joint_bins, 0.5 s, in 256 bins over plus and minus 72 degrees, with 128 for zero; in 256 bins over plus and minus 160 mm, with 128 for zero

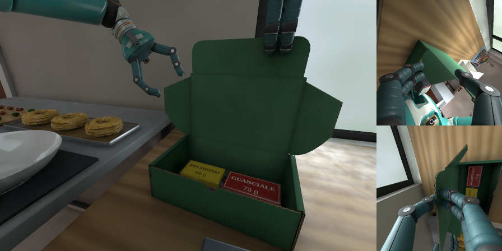R joints 119 35 -85 82 88 -82 -102, 559 9 285, 40 -4 -91, -91 8 -41, 0, tips 0 -8 145, 12 7 146, -12 7 146. L joints 84 59 -64 49 -47 88 -55, 588 246 209, -6 -71 -70, 49 -63 60, 60, tips 0 40 145, 12 -38 147, -12 -38 147. Torso joints 471. Base. Head 21 21. Camera 194 34 260, 87 34 -36, 37 -93 0

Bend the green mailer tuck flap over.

132 128 112 172 76 125 183 1 128 128 128 128 128 128 128 128 128 128 128 128 127 128 128 128 123 128 128 128 128 128 128 128 128 128 128 128 128 128 128 128
